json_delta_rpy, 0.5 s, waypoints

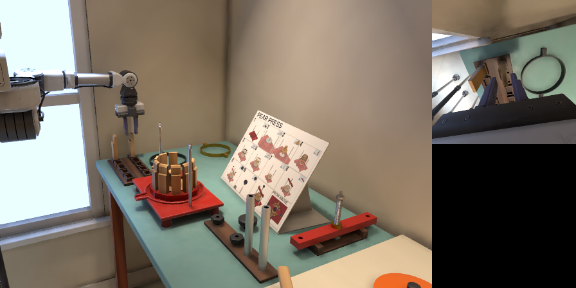R 664 396 894, 1 1 -100, 100 -2 1, 30. Base. Camera 228 -1065 1349, 48 82 -32, 87 -50 2

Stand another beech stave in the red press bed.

{"arm": {"position": {"x": 1.4, "y": -0.6, "z": -20.0}, "rotation": {"roll": -0.3, "pitch": 0.3, "yaw": 0.0}, "grip": 0.00}, "base": {"forward": -0.2, "left": 0.2, "turn_left": 0.0}}
